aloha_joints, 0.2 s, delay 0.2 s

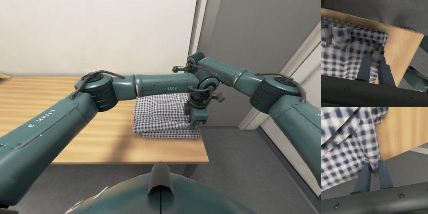R joints 85 18 -85 51 -109 69 -55, 697 -155 900, 40 1 -91, 91 0 40, 17. L joints 87 -9 -89 75 -93 91 -6, 407 -131 898, 0 1 -100, -100 0 0, 15. Torso joints 345. Base. Head 0 43. Camera 112 0 1278, 73 0 -68, 0 -100 0
[1.521, -0.150, -1.558, 1.308, -1.625, 1.589, -0.110, 0.14, 1.484, 0.308, -1.490, 0.890, -1.900, 1.210, -0.951, 0.15, 0.345, 0.000, 0.000, 0.000, 0.001, 0.752]

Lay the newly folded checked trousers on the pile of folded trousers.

[1.520, -0.144, -1.554, 1.346, -1.618, 1.592, -0.077, 0.36, 1.493, 0.274, -1.485, 0.819, -1.893, 1.204, -0.990, 0.37, 0.345, 0.000, 0.000, 0.000, 0.002, 0.752]
